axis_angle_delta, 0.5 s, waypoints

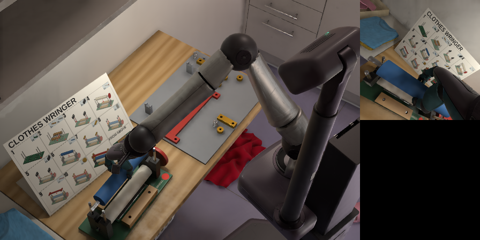R 383 432 183, -13 -5 -99, 94 32 -14, 39, tips 15 21 124, 24 75 125, 7 75 125, -10 43 56, -22 42 51. Base. Camera -411 837 1534, 49 -39 -78, -62 -78 0

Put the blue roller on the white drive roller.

position: -0.1 0.0 -3.9; rotation: 0.79 -0.57 0.23 0.2; gripper: 2.3; thumb: 0.2 3.2 -1.1; index: -0.2 -1.8 -0.4; middle: -0.1 -1.7 -0.6; ring: 0.0 0.0 0.0; little: 0.0 0.0 0.0
base: 0.0 0.0 0.0
